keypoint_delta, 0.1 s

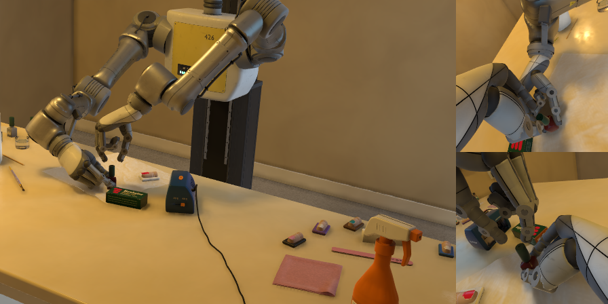R -257 618 1505, 79 59 16, 20 0 -98, 7, tips 16 35 134, 17 67 135, 7 48 67, -11 46 60. L -255 550 1507, 1 100 1, 97 -1 25, 12, tips 15 -30 134, 17 -69 135, 7 -47 80, -11 -43 72. Camera 637, 3 32 95, 100 -8 0

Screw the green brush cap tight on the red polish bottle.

R499504500502499494499499507t503535484i506469486m500500500r500500500 L501508500504500501495500499t500501501i499498500m500500499r500500501
